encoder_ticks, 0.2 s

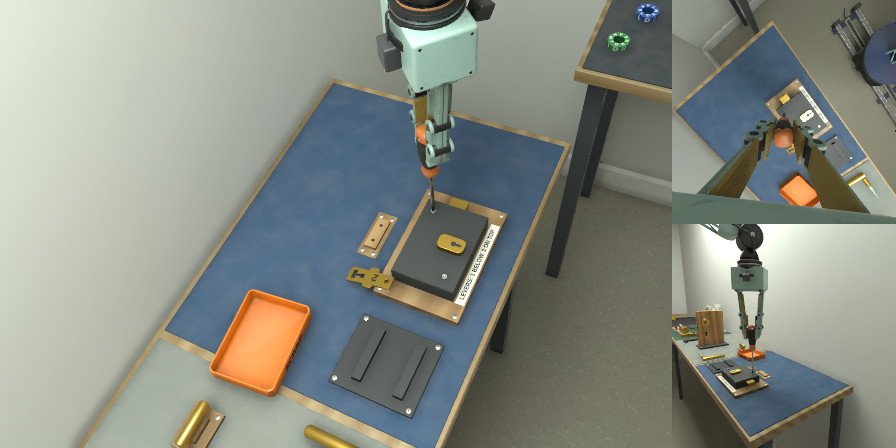R joints 16 49 66 -1 65 -60, 954 -268 222, 0 -1 -100, -69 72 -1, 32. Torso joints 146. Camera 683 345 990, 35 -46 -82, -88 -45 -13
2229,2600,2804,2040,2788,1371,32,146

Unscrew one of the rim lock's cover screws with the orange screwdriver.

2229,2600,2804,2040,2787,1126,1,146
